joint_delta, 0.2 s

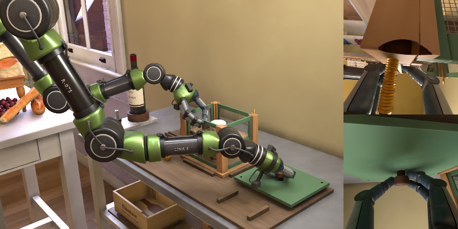R joints 32 17 74 -5 -31 -113, 673 -514 58, 73 17 -66, -22 98 0, 23, tips 0 -20 144, 12 20 145, -12 20 146. L joints -34 24 83 13 -48 -132, 580 -246 180, -5 -77 -64, 100 -4 -3, 0, tips 0 9 145, 12 -7 146, -12 -8 147. Torso joints 709. Base. Camera -236 -1290 688, 52 78 -34, 82 -57 -6

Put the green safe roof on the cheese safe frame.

R500500501499500500485t500522490i500482494m500480493 L500500497498503501502t500502500i500498500m500498500 B500500500
